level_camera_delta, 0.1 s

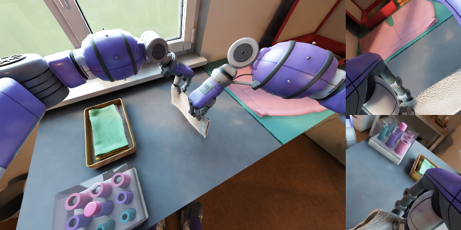R 96 355 247, 0 100 0, -90 0 -43, 0, tips 17 34 124, 26 50 125, 7 49 126, -10 43 56. L 45 357 386, 0 100 0, -90 0 -43, 0, tips 16 -30 124, 23 -45 124, 6 -43 123, -10 -43 56. Base. Head 0 55. Camera 494, 0 82 57, 100 0 0

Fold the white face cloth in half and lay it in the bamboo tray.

R463499509500500500499t501530488i494488494m497485491r500500500 L463499509500500500500t502474490i496511494m499509494r500500500 B500500500 E499500
